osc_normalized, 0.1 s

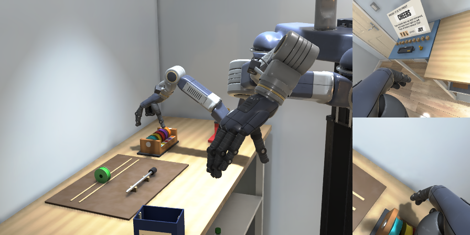R 377 -619 128, 1 1 -100, 68 -73 0, 96, tips 15 -12 123, 23 103 125, 6 101 126, -10 40 66, -22 39 60. L 533 360 339, 0 0 -100, -100 0 0, 96, tips 15 12 123, 21 -106 124, 4 -106 125, -13 -107 122, -28 -104 102. Base. Camera 963 1092 682, -37 -89 -28, -92 39 -3

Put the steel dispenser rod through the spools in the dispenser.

[0.001, 0.006, 0.000, 0.000, 0.000, 0.000, -1.00, -0.001, 0.012, 0.004, 0.003, -0.018, 0.001, 0.000, -0.020, -0.003, 0.000, 0.000, 0.000, 0.000, 0.000, 0.000, 0.000, 0.000, 0.000, 0.000, 0.000, 0.000, -1.00, 0.000, 0.000, 0.000, 0.000, 0.000, 0.000, 0.000, 0.000, 0.000, 0.000, 0.000, 0.000, 0.000, 0.000, 0.000, 0.000, 0.000, 0.000]
